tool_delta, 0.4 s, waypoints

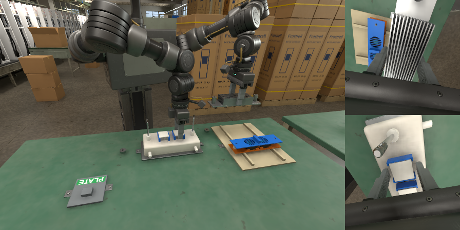R 34 388 558, 0 100 0, 20 0 -98, 52. L 268 262 620, 0 100 0, -19 0 98, 54. Base. Camera 472, 1 48 88, 100 -2 0

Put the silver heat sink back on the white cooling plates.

R484498399500500480500 L500500498500500500490 B500500500
